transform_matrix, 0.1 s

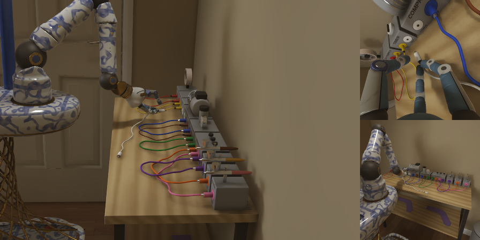R 545 141 57, 76 32 -56, -53 -20 -83, 17, tips 0 -32 146, 8 5 147, -7 4 149. Base. Camera 421 -1585 660, 13 93 -35, 99 -11 6
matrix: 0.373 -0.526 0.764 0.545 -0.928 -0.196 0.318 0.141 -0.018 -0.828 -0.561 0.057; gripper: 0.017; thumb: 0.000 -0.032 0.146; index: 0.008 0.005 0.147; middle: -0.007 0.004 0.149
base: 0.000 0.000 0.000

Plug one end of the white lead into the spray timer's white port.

matrix: 0.206 -0.546 0.812 0.574 -0.978 -0.108 0.176 0.169 -0.008 -0.831 -0.557 0.055; gripper: 0.002; index: 0.004 0.003 0.146; middle: 0.000 0.005 0.146
